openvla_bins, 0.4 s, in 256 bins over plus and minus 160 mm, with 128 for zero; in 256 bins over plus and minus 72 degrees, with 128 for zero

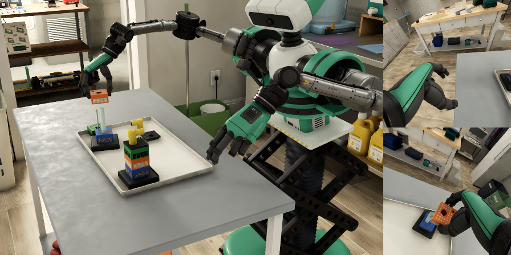R -316 -114 1485, 7 97 22, -96 13 -26, 50, tips 15 11 124, 23 76 125, 6 76 125, -10 43 56, -22 42 51. L 76 55 1042, -31 73 60, 62 -32 71, 71, tips 15 -3 124, 24 -90 125, 6 -90 125, -10 -41 66, -21 -39 60. Base. Camera 685, -1 -91 -41

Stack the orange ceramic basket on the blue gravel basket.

133 138 116 129 125 129 95 127 127 128 129 128 129 128 128 128 128 128 128 128 128 128 128 128 128 128 128 128 190 128 128 128 128 128 128 128 128 128 128 128 128 128 128 128 128 128 128
